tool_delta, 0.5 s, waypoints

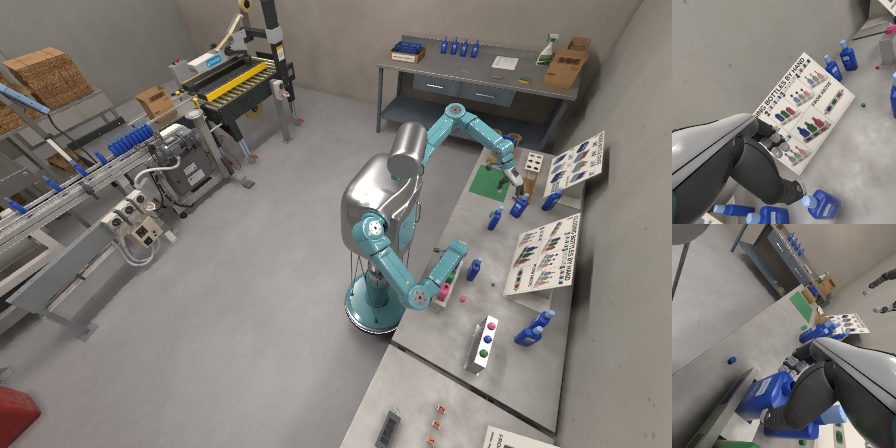R 498 1184 729, 12 99 -7, 57 -1 82, 55, tips 15 11 124, 22 81 125, 4 81 126. L 744 999 961, 0 100 0, -68 0 73, 48, tips 15 -15 124, 21 -78 125, 4 -78 125. Base. Camera 1308, -6 77 63, 100 7 0

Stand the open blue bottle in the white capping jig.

R501500506500500500503t500499500i500502500m500501500 L500500500500500500501t500500500i500500500 B500500500
